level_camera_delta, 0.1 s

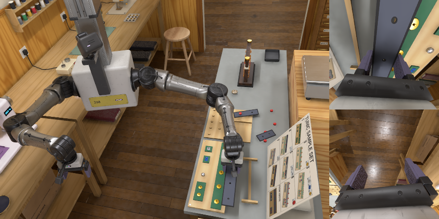R -504 1006 767, 0 100 0, -100 0 -1, 94. L 173 1177 859, 0 100 0, -97 0 25, 54. Base. Camera 1243, -8 66 74, 99 12 0

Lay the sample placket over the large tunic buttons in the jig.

R500500500 L464504512500502501494 B500500500
